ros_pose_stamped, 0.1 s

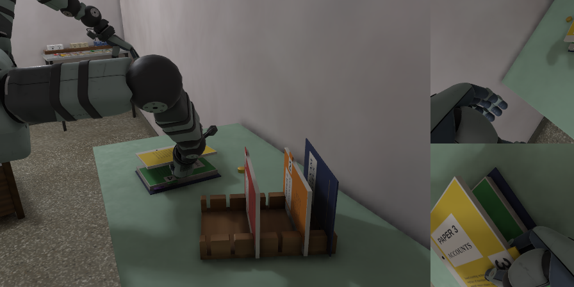R 491 4 68, 1 100 -7, 9 -7 -99, 3, tips 13 30 105, 17 46 105, 4 45 105, -11 45 101. L 466 401 278, -1 1 -100, -96 26 1, 50, tips 13 -8 105, 18 -70 105, 3 -71 105, -10 -71 102. Base. Camera 171 -893 488, 41 83 -37, 89 -46 -4
right_pose: {position: {x: 0.4912, y: 0.0037, z: 0.0680}, orientation: {x: -0.730, y: -0.028, z: -0.034, w: 0.682}}
right_gripper: {position: 0.0031}
right_thumb: {thumb_x: 0.0130, thumb_y: 0.0298, thumb_z: 0.1045}
right_index: {index_x: 0.0171, index_y: 0.0458, index_z: 0.1049}
right_middle: {middle_x: 0.0037, middle_y: 0.0450, middle_z: 0.1049}
right_ring: {ring_x: -0.0105, ring_y: 0.0450, ring_z: 0.1012}
left_pose: {position: {x: 0.4663, y: 0.4010, z: 0.2778}, orientation: {x: 0.607, y: -0.795, z: -0.005, w: 0.002}}
left_gripper: {position: 0.0497}
left_thumb: {thumb_x: 0.0125, thumb_y: -0.0081, thumb_z: 0.1046}
left_index: {index_x: 0.0176, index_y: -0.0703, index_z: 0.1052}
left_middle: {middle_x: 0.0034, middle_y: -0.0705, middle_z: 0.1054}
left_ring: {ring_x: -0.0104, ring_y: -0.0710, ring_z: 0.1022}
base: {forward: 0.0000, left: 0.0000, turn_left: 0.000}

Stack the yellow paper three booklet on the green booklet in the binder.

right_pose: {position: {x: 0.4912, y: 0.0044, z: 0.0632}, orientation: {x: -0.757, y: -0.030, z: -0.034, w: 0.652}}
right_gripper: {position: 0.0000}
right_thumb: {thumb_x: 0.0130, thumb_y: 0.0440, thumb_z: 0.0994}
right_index: {index_x: 0.0165, index_y: 0.0367, index_z: 0.1015}
right_middle: {middle_x: 0.0039, middle_y: 0.0393, middle_z: 0.1022}
right_ring: {ring_x: -0.0105, ring_y: 0.0448, ring_z: 0.1011}
left_pose: {position: {x: 0.4663, y: 0.4013, z: 0.2777}, orientation: {x: 0.607, y: -0.795, z: -0.005, w: 0.002}}
left_gripper: {position: 0.0498}
left_thumb: {thumb_x: 0.0126, thumb_y: -0.0078, thumb_z: 0.1046}
left_index: {index_x: 0.0176, index_y: -0.0704, index_z: 0.1052}
left_middle: {middle_x: 0.0035, middle_y: -0.0706, middle_z: 0.1054}
left_ring: {ring_x: -0.0104, ring_y: -0.0709, ring_z: 0.1021}
